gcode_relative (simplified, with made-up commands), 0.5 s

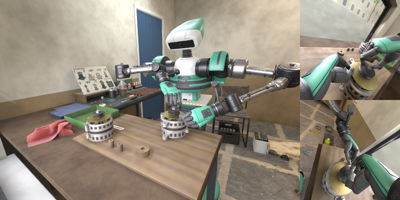R 402 66 146, -1 1 -100, 50 86 0, 4, tips 17 34 107, 18 64 108, 6 43 75, -10 40 66, -21 39 60. L 420 120 110, -21 -84 -50, -97 25 -1, 0, tips 27 -57 117, 16 -61 123, 6 -45 63, -10 -44 56, -22 -42 51. Base. Camera 1018 361 371, -79 -56 -25, -57 82 -5

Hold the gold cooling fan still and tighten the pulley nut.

T1 G91 G1 X0.2 Y-1.9 Z-0.4 A-0.6 B0.1 C-18.8 S0.0
T1 M100 (thumb) 2.9 18.6 -11.8
T1 M100 (index) 5.4 -20.3 -11.4
T1 M100 (middle) 0.1 0.0 -4.8
T1 M100 (ring) 0.1 -0.1 -4.7
T1 M100 (little) 0.7 0.1 -3.6
T2 G91 G1 X0.1 Y-0.6 Z-1.0 A0.0 B0.0 C0.0 S0.2
